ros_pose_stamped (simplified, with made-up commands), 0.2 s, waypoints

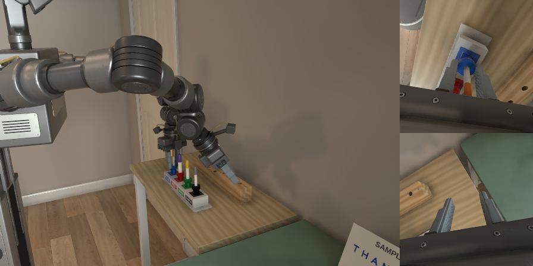R 641 -318 175, 57 -6 -82, -11 -99 0, 45. L 526 69 80, 0 0 -100, 91 40 0, 29. Base. Camera 325 -1184 582, 23 93 -28, 97 -25 -2
right_pose: {position: {x: 0.6413, y: -0.3179, z: 0.1753}, orientation: {x: 0.952, y: -0.051, z: 0.301, w: 0.017}}
right_gripper: {position: 0.0447}
left_pose: {position: {x: 0.5259, y: 0.0695, z: 0.0801}, orientation: {x: -0.546, y: -0.838, z: 0.001, w: 0.001}}
left_gripper: {position: 0.0294}
base: {forward: 0.0000, left: 0.0000, turn_left: 0.000}

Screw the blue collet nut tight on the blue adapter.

right_pose: {position: {x: 0.6414, y: -0.3177, z: 0.1756}, orientation: {x: 0.952, y: -0.051, z: 0.301, w: 0.017}}
left_pose: {position: {x: 0.5261, y: 0.0693, z: 0.0790}, orientation: {x: -0.862, y: -0.507, z: 0.001, w: 0.001}}
left_gripper: {position: 0.0256}
base: {forward: -0.0001, left: 0.0000, turn_left: 0.001}
